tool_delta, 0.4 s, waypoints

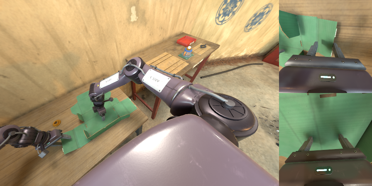R -305 690 311, -19 97 -15, 61 0 -79, 89. L -477 654 118, 15 98 12, -78 19 -59, 52. Base. Head -38 53. Camera 707, 0 80 61, 100 0 0

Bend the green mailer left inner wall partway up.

R503503514499498499501 L499467488513500500498 B500500500
